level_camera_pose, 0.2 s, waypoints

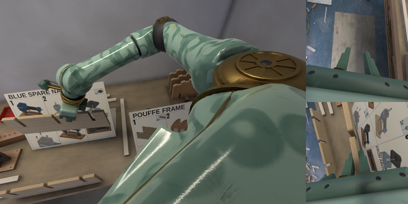R -323 462 293, -48 88 -5, -10 0 99, 12. L -523 551 -237, -58 82 0, 0 0 100, 33. Base. Head -54 52. Camera 723, -1 79 61, 100 2 0
R419616323452588495490500599012 L369638191442582500500500600033 B500500500 E500500

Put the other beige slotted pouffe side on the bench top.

R410625316453588493486500599000 L369638191443582500500500600033 E502500
